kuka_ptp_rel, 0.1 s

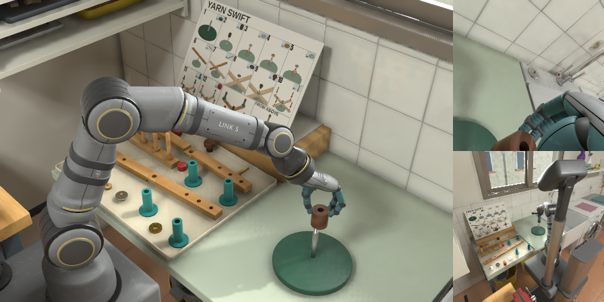R joints 23 16 -5 104 -25 26 38, 492 -251 172, 1 -2 -100, 69 -73 2, 27, tips 13 18 104, 18 58 105, 3 58 105. Torso joints 579. Base. Camera -265 -717 991, 57 56 -61, 70 -72 0

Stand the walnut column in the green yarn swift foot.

PTP_REL {A1 0.64, A2 0.36, A3 0.58, A4 -0.04, A5 1.27, A6 0.05, A7 -0.91}
GRIP(12.1)
